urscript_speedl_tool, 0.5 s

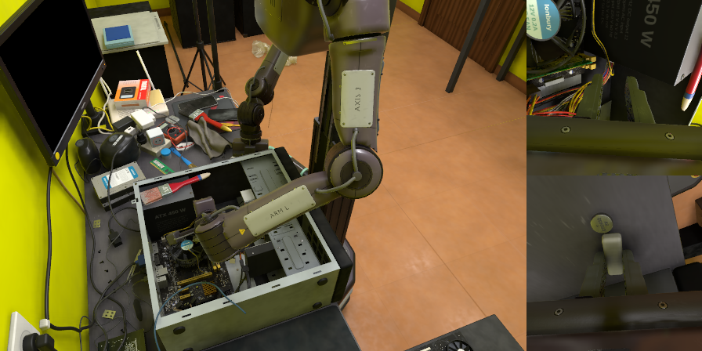R -43 885 860, -2 93 -37, 100 0 -5, 18. L -159 796 625, -25 67 70, -22 -75 63, 24. Base. Camera 901, 0 72 70, 100 0 0

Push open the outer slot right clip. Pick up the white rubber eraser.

speedl(in_tool([-0.010, 0.000, -0.052, 0.00, 0.00, 0.00]), a=5) # right
rq_move(235) # right
speedl(in_tool([-0.008, -0.003, 0.040, 0.00, 0.00, 0.00]), a=5) # left
rq_move(198) # left
set_base([0.000, 0.000, 0.000])
